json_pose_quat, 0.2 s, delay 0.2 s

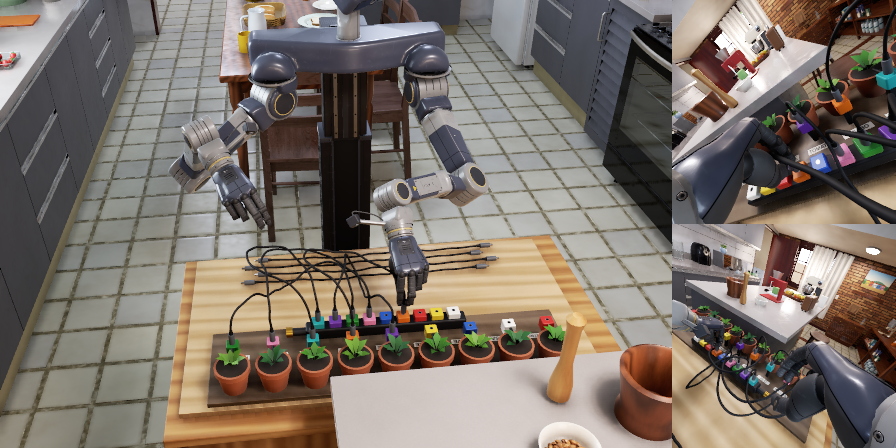R 545 -254 280, 15 40 -91, 93 25 26, 26, tips 15 26 124, 23 67 125, 6 67 125, -10 40 66, -21 39 59. L 659 50 115, 23 1 -97, -96 -14 -23, 0, tips 15 -41 124, 23 -49 125, 6 -56 126, -10 -43 58, -22 -41 52. Base. Camera 1816 -194 1125, -82 7 -56, 9 100 -2
{"right": {"position": [0.545, -0.254, 0.280], "rotation": [0.060, -0.577, -0.787, -0.209], "gripper": 0.026, "thumb": [0.015, 0.026, 0.124], "index": [0.023, 0.067, 0.125], "middle": [0.006, 0.067, 0.125], "ring": [-0.010, 0.040, 0.066], "little": [-0.021, 0.039, 0.059]}, "left": {"position": [0.659, 0.050, 0.115], "rotation": [0.079, -0.750, 0.652, -0.082], "gripper": 0.000, "thumb": [0.015, -0.041, 0.124], "index": [0.023, -0.049, 0.125], "middle": [0.006, -0.056, 0.126], "ring": [-0.010, -0.043, 0.058], "little": [-0.022, -0.041, 0.052]}, "base": [0.000, 0.000, 0.000]}

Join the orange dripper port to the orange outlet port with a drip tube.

{"right": {"position": [0.546, -0.254, 0.279], "ring": [-0.010, 0.040, 0.067]}, "left": {"position": [0.658, 0.052, 0.104], "rotation": [0.078, -0.751, 0.651, -0.079], "thumb": [0.016, -0.049, 0.121], "index": [0.022, -0.045, 0.124], "middle": [0.006, -0.050, 0.123], "ring": [-0.010, -0.043, 0.057], "little": [-0.022, -0.041, 0.051]}}
